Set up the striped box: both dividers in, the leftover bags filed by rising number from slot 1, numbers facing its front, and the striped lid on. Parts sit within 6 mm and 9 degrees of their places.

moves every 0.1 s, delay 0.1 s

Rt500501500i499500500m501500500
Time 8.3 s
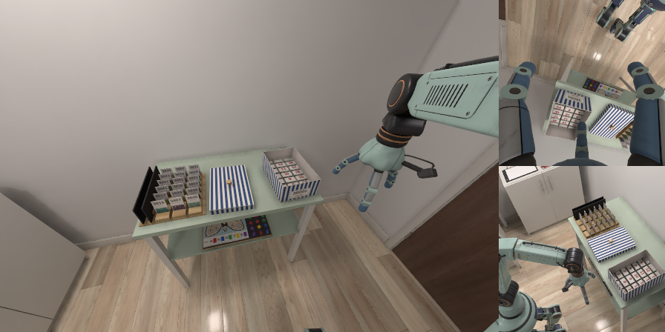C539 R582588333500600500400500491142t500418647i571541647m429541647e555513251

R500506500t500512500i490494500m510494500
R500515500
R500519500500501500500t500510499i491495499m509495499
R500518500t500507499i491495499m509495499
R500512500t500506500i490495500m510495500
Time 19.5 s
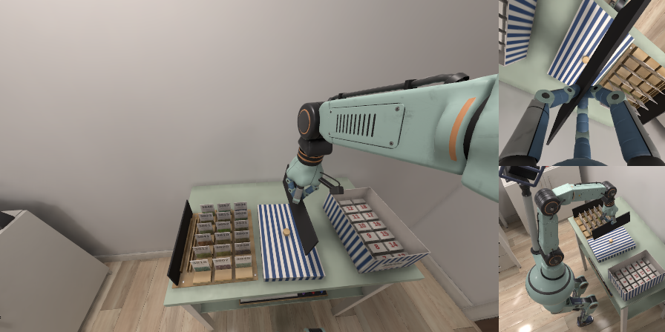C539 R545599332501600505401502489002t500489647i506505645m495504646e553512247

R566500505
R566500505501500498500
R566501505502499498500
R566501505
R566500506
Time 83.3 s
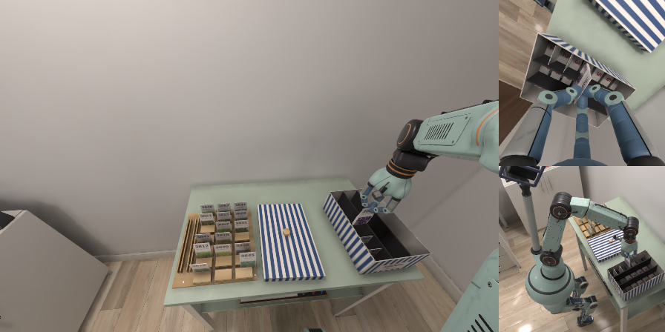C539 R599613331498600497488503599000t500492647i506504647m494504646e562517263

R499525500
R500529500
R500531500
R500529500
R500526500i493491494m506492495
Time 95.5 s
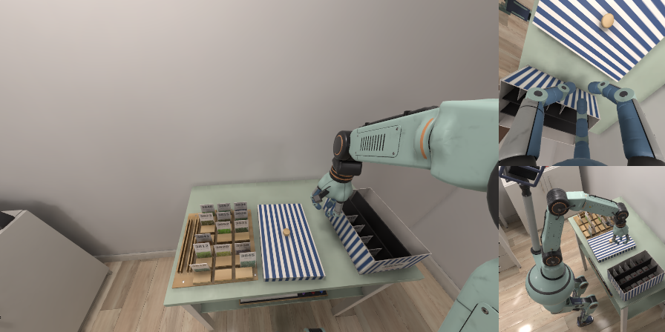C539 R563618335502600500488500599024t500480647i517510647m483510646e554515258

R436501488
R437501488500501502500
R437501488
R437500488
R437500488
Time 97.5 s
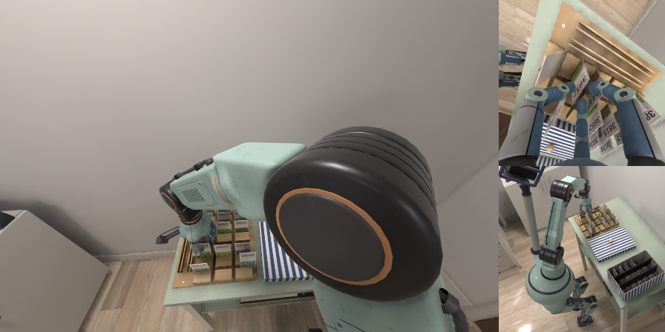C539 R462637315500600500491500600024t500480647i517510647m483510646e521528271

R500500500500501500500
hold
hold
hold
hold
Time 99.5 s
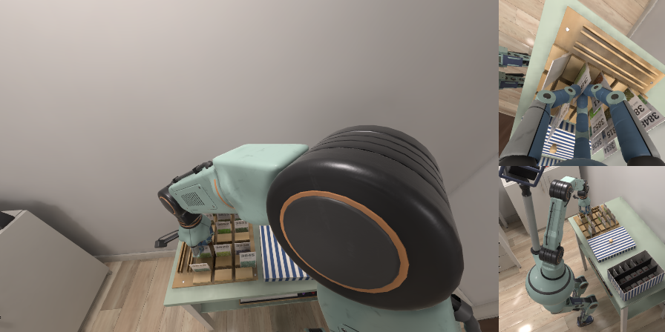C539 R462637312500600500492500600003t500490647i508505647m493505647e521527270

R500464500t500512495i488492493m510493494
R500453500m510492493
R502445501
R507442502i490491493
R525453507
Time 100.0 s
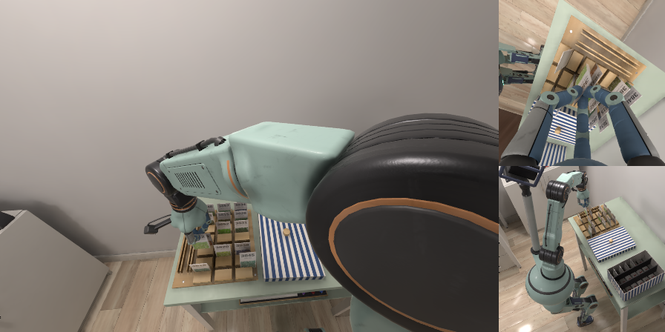C539 R463616312500600500492500600000t500493647i506505647m494505646e528521265

R544467513
R555482517
R559493517500499499500
R560499518
R560500518i491491494m509491494
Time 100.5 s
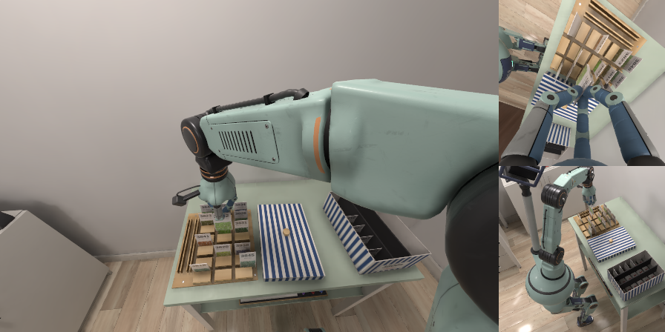C539 R485600319500600500491500600000t500493647i506505647m494505646e542516257

R561501518499499499500
R560501518
R561501518
R560501517
R560501518500499499500
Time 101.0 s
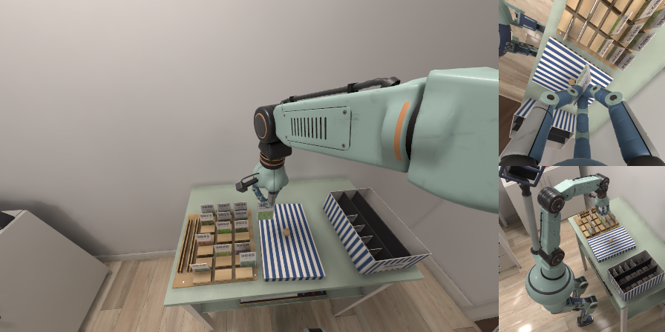C539 R521600329499600499490501599000t500493647i506505647m494505647e551513252

R561501519
R561501518
R561501518500499499500
R561501518t500511494i492490494m508491494
R562501519
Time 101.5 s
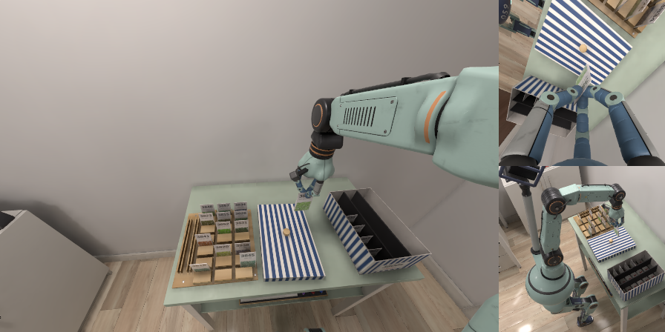C539 R550600338499600498489501599000t500493647i506505647m494505647e553514256

R561501518
R561502518500499498500
R559505518
R556509517
R544514513
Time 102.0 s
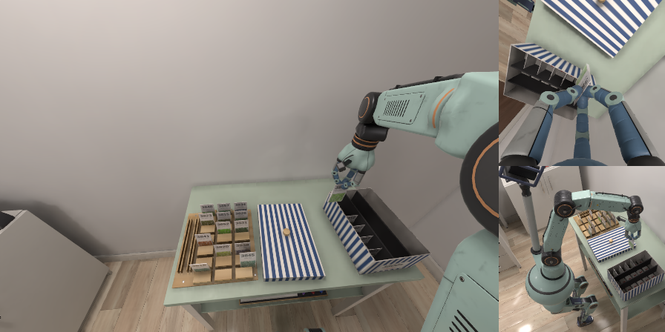C539 R586601348500600498487502599000t500493647i506505647m494505647e561520270

R530517509
R516516505
R506512502
R501506500
R500503500
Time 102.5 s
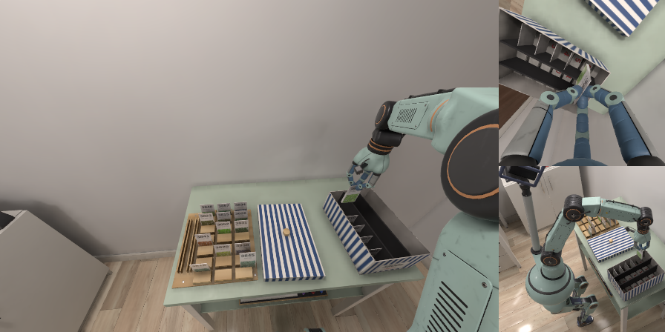C539 R597608352500600498487502599000t500493647i506505647m494505647e565523275

R500502500
hold
hold
hold
R499505500500500501500
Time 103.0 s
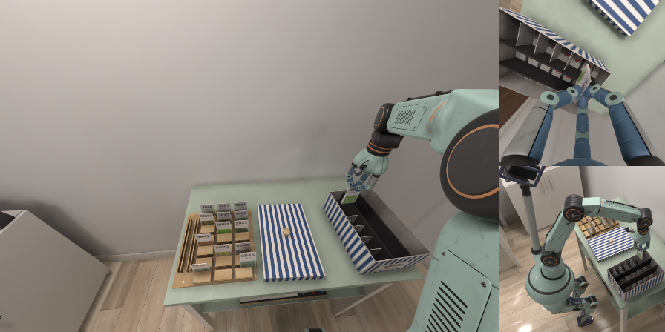C539 R597609352501600498487502599000t500493647i506505647m494505647e565523275

R499512500
R500520500499501501500
R499527500
R499531500t500512493i493490494m507491494
R500533499
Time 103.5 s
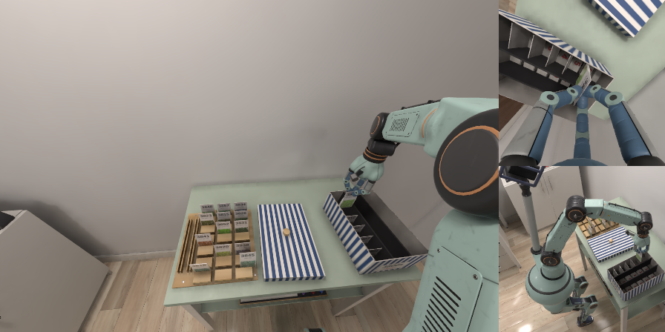C539 R596617352499600497488502599000t500493647i506505647m494505647e566525278

R500533500
R500531500
R500524500
R500517500
R500511500
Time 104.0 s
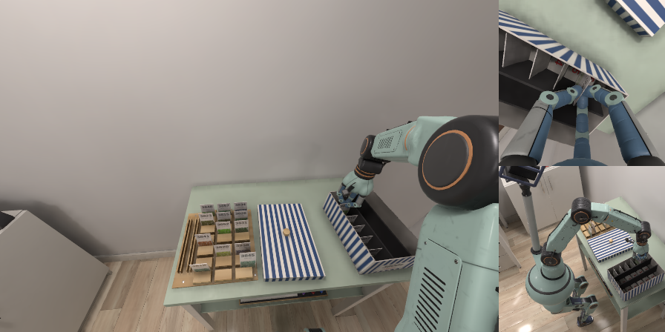C539 R596633352499600497488503599000t500492647i506504647m494505646e568529283

R500506500
R500503500
R500502500
hold
hold
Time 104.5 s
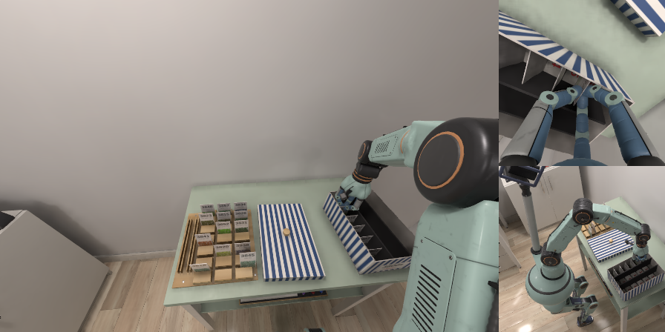C539 R596637352499600498488502599000t500492647i506504647m494505646e568530284

Ri494490495m506491495
hold
Rt500509495i495493496m505494496
Rt500503499i498498499m502498499
R500498500t500499500i501501500m499501500
R500496500t500497500i503502500m497502500
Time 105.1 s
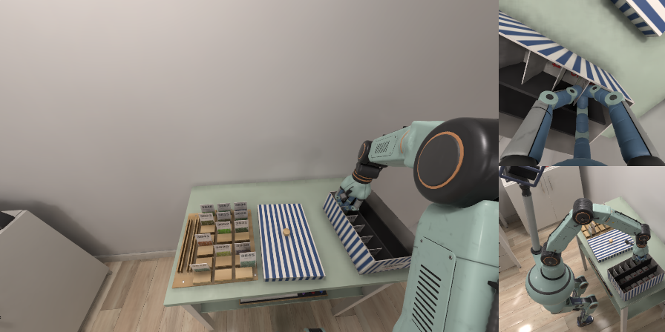C539 R596637352499600498488502599000t500492647i506505647m493505647e568530284

R500493500t500495500i505502500m496502500
R500487500t500488499i511505500m488506500
R499479500t500490499i509504500m491504500
R492468500t500494499i506503500m494502500
R482463499t500499500i502501500
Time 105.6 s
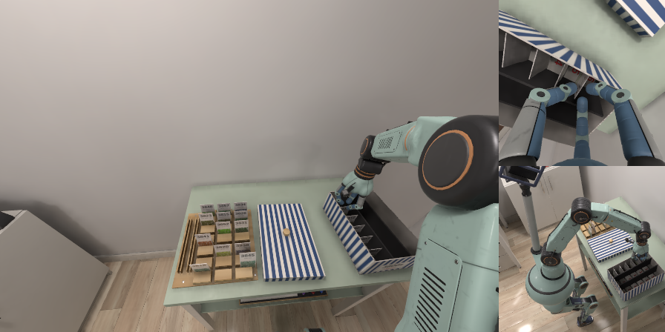C539 R596629352499600498488502599023t500480647i516510647m483510647e567527280

R464470498
R448483497500500500500
R440492497
R437497497
R438500497500501501500
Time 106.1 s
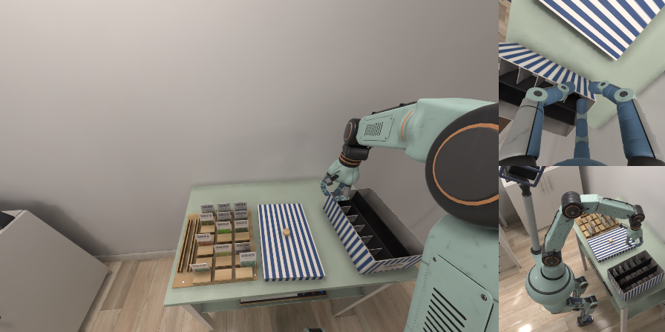C539 R572618350500600498488502599024t500480647i517510647m483510647e557521272

R438501497
R438501497501501501500
R437500497
R438500497
R438501497
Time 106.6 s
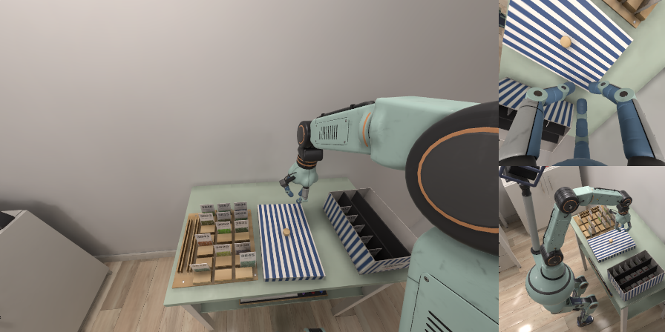C539 R538618348500600499490501599024t500480647i517510647m483510647e549520271

R438501497500501500500
R438500497
R439500497
R438501497
R439503497501501501500
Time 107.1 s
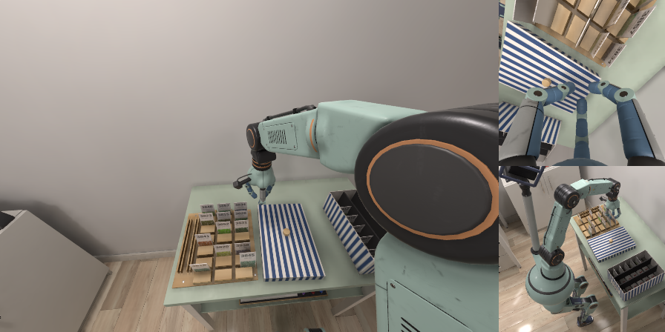C539 R504618346501600499491501600024t500480647i517510647m483510647e538524275

R440507497
R448520498
R460533498
R477536499
R492531500
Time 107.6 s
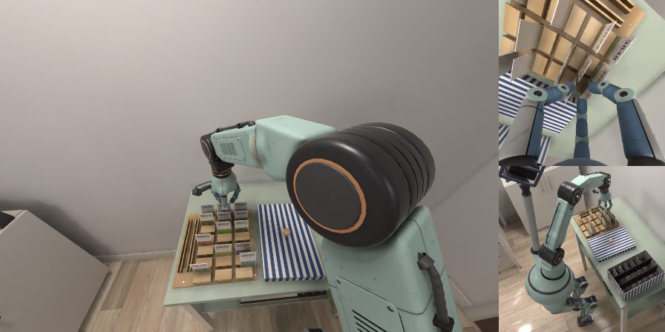C539 R478626345501600500492500600024t500480647i517510647m483510647e526531281

R500522500
R501513500
R500506500
R500503500
hold
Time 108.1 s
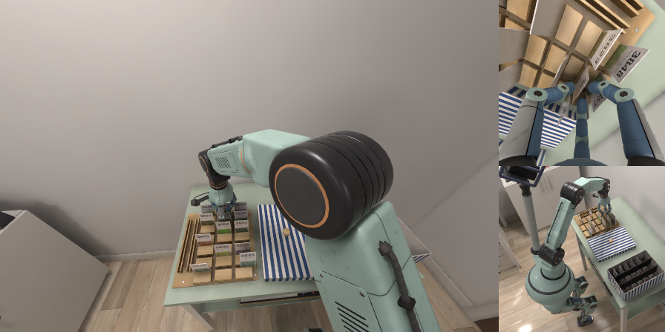C539 R476637345500600500492500600024t500480647i517510647m483510647e524535284

hold
hold
R500500500t500506500i495497500m504498500
R500500499
Rt500506500i495497500m504498500
R500500499t500506500i495497500m505497500
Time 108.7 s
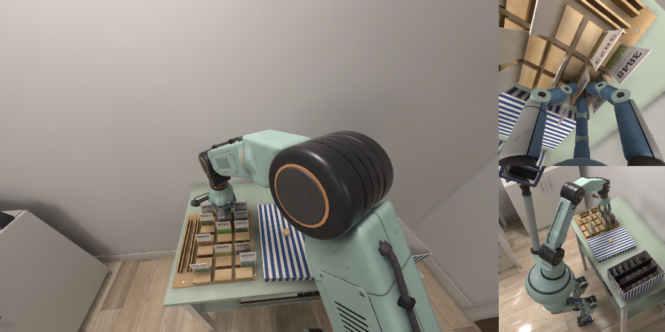C539 R476637345500600500492500600016t500485647i513508647m486508647e524535284

Rt500506500i495497500
Rt500506500i495497500m505497500
Rt500506500i495497500m505497500
Rt500501499i499499499m505497499
Rm506496499
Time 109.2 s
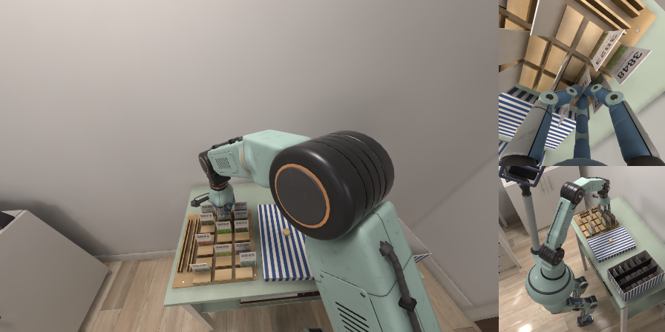C539 R476637344500600500492500600003t500491648i508506648m492506648e524535284

R500499500t500506497i495496497m504497497
R500490500t500510496i490493495m506496496
R500477500t500513494i487491492m509494493
R500462500i488491493m509493494
R501451500t500511495i489491493m509492494
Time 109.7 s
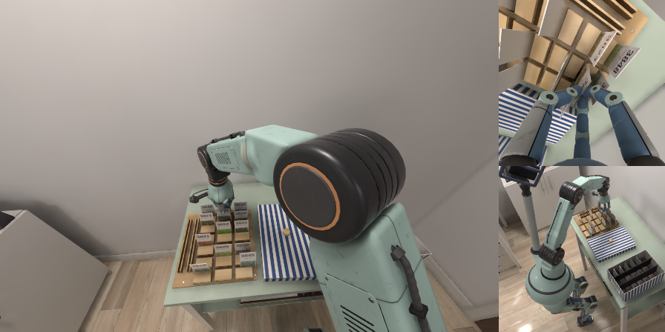C539 R476630344500600500492500600000t500492647i506505647m494505646e525533282

R504443500i490491493
R511442501
R530454505
R549470508
R560486509
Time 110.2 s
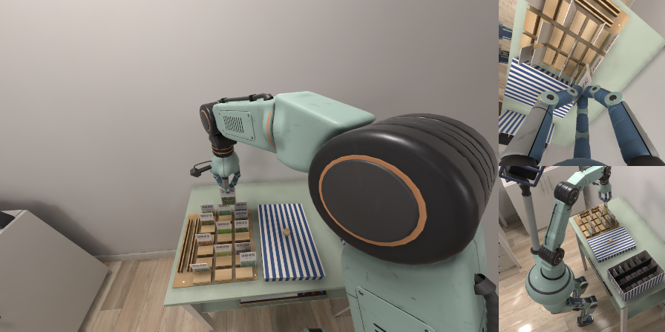C539 R486603346500600500492500600000t500492647i506505647m493505647e532526275

R563494509499499500500
R563499509
R563501510
R564501510500499499500
R564500509
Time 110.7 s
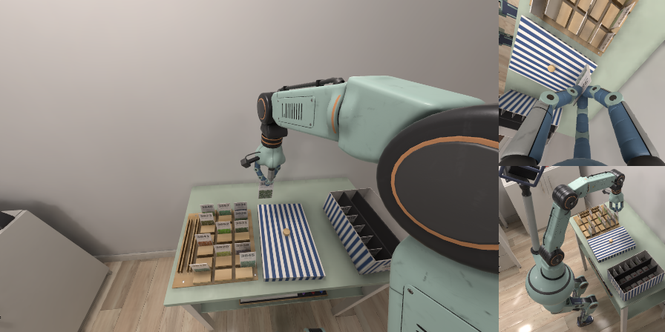C539 R520601351499600499490500600000t500493647i506505647m493505647e544521270

R564500509
R563500509500499499500t500511494i491490493m508491494
R564500510
R564500510499499499500i489492492m510493493
R565501509
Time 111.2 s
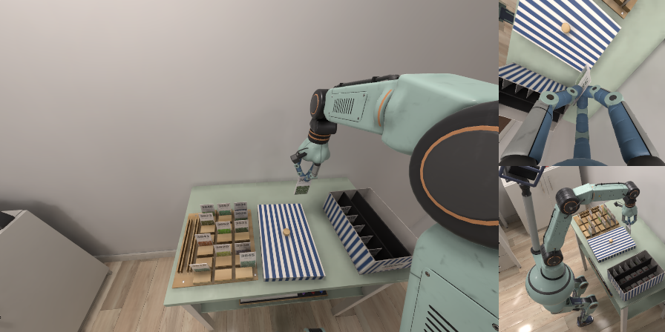C539 R558601357499600499488501599000t500492647i506505647m493505646e554521273

R564501509
R563502509
R560506509500499499500
R549511508
R534515506
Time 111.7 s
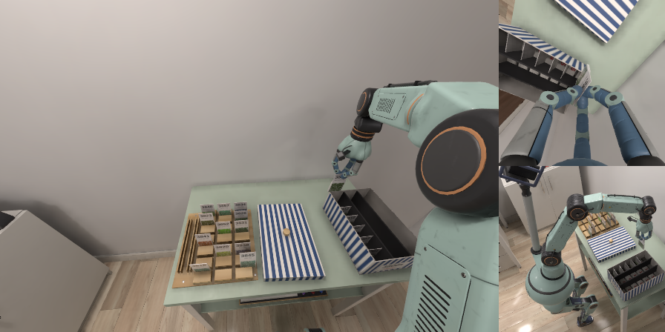C539 R590603361499600498487502599000t500493647i506505646m494505646e565527281

R518514503
R507510501
R501506500
R500504500
R500502500500500499500
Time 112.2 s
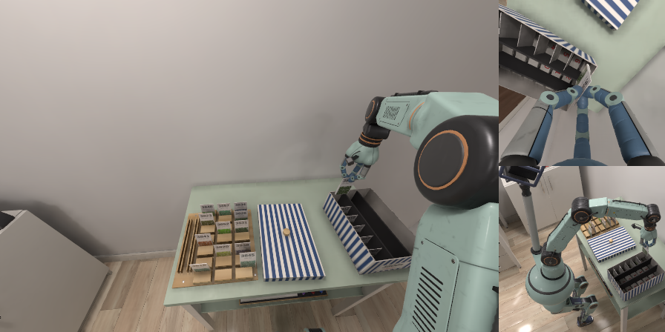C539 R595608362499600498487502599000t500493647i506505646m494505646e567529283

hold
hold
R500505500
R500512499500499499500
R500521499
